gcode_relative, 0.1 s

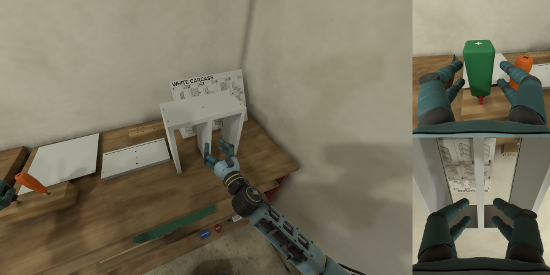R 522 -54 176, 94 33 1, -33 94 1, 39, tips 18 -28 131, 19 28 131, -19 28 131, -19 -27 131. L 383 628 173, 96 20 -18, 20 -98 -2, 62, tips 19 39 131, 19 -40 131, -19 -39 131, -19 39 131. Base. Head -3 45. Camera 133 -2 613, 71 -4 -70, -5 -100 0

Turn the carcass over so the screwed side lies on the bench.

T1 G91 G1 X-0.6 Y-0.2 Z-0.2 A-0.1 B0.0 C-0.1 S39.8
T2 G91 G1 X-9.7 Y-2.4 Z1.6 A0.0 B0.0 C0.0 S62.0
